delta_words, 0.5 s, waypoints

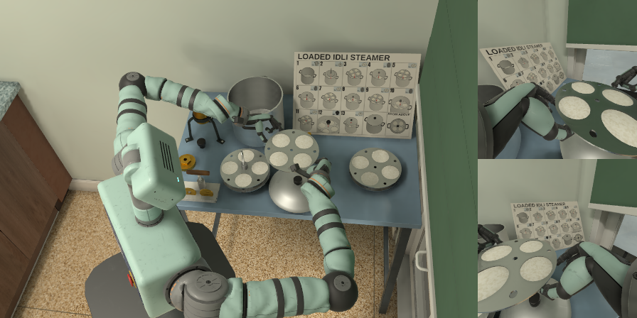R 76 1234 922, -43 71 56, 79 -2 62, 28, tips 13 11 104, 13 67 105, 5 37 62. L -27 1233 1049, 46 71 -53, -77 2 -64, 28, tips 13 -11 104, 12 -68 105, 5 -36 62. Base. Camera 1412, -9 78 62, 99 12 0

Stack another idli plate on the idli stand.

R left 1 away 1 tipaway 0 close 1t500500501i500500500m500500500 L left 1 away 1 tipaway 0 close 1t501500501i501500500m500500500 B488509504
